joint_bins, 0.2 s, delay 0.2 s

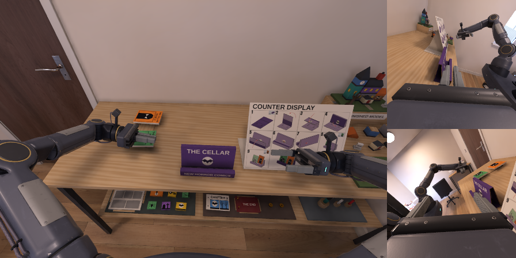R joints 55 41 25 88 40 97 78, 424 -271 993, 0 100 0, 88 1 -48, 110. L joints 42 54 33 74 31 83 -103, 524 193 957, -4 -99 -15, -97 0 26, 8. Torso joints 464. Base. Camera 52 3 1481, 72 4 -70, 6 -100 0

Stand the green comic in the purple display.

128 128 128 128 128 128 128 255 128 128 128 129 128 128 128 21 128 158 147 109
